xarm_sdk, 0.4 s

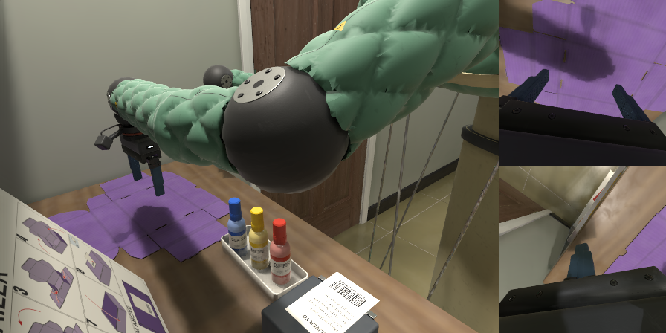R 569 -335 93, -1 0 -100, 27 96 0, 0. L 781 -122 108, 0 0 -100, 54 -84 0, 110. Base. Camera 626 597 451, -12 -90 -42, -98 16 -6
right.set_servo_cartesian([569.1, -334.9, 92.8, -179.9, -0.5, 164.2])
right.set_gripper_position(0)
left.set_servo_cartesian([781.1, -121.8, 107.5, -179.9, -0.2, 32.8])
left.set_gripper_position(850)
base.move(0.0, 0.0, 0.0)

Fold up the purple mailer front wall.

right.set_servo_cartesian([616.2, -329.0, 96.1, -179.7, -0.5, 147.7])
right.set_gripper_position(2)
left.set_servo_cartesian([780.9, -122.0, 106.8, -179.9, -0.1, 32.8])
base.move(0.1, 0.0, 0.1)
